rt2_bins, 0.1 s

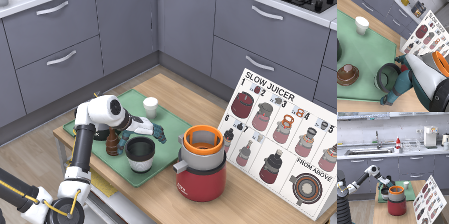R 466 -445 98, 0 0 -100, 82 -57 0, 96, tips 15 -21 118, 21 114 121, 4 116 120, -13 116 116, -28 112 96. Base. Camera -437 -956 1049, 71 32 -62, 41 -91 0

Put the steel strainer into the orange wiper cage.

0 128 128 128 128 128 128 0 128 132 130 128 119 131 128 123 130 128 123 130 128 124 131 128 128 128
